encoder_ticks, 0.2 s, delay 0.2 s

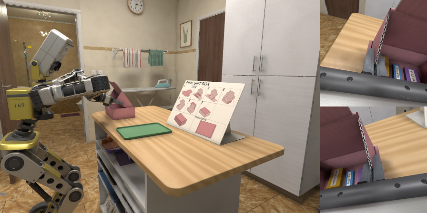R joints 104 27 -106 128 -153 93 109, 490 -62 110, 93 -1 -36, -2 -100 -2, 2. L joints 119 41 -123 136 -154 81 114, 488 149 111, 93 3 -36, 4 -100 2, 3. Torso joints 283. Base. Camera 167 -1319 319, 43 88 -18, 90 -44 0
3232,2351,844,3499,309,3105,3286,2,3399,2514,653,3594,291,2972,3341,3,283,0,0,2048

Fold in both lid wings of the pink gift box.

3235,2351,852,3497,330,3102,3277,22,3397,2515,652,3593,289,2970,3343,3,283,0,0,2048
